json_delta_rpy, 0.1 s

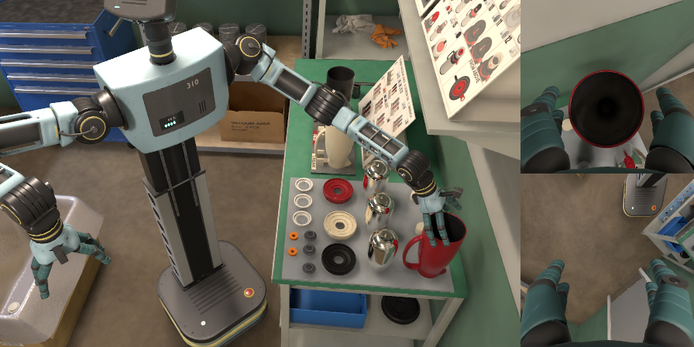R 381 -418 496, 0 0 -100, 0 100 0, 112, tips 19 -66 131, 19 66 131, -19 66 131, -19 -66 131. L 689 485 245, 54 25 -80, 42 -91 0, 112, tips 18 72 128, 19 -72 128, -19 -72 128, -19 72 127. Base. Camera 1029 -362 1284, -58 38 -72, 58 81 -4

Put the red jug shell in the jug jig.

{"left": {"position": {"x": 0.3, "y": -0.2, "z": -5.0}, "thumb": {"thumb_x": 0.0, "thumb_y": -6.1, "thumb_z": 3.1}, "index": {"index_x": 0.0, "index_y": 6.3, "index_z": 3.1}, "middle": {"middle_x": 0.0, "middle_y": 6.7, "middle_z": 3.7}, "ring": {"ring_x": 0.0, "ring_y": -5.0, "ring_z": 3.0}}}
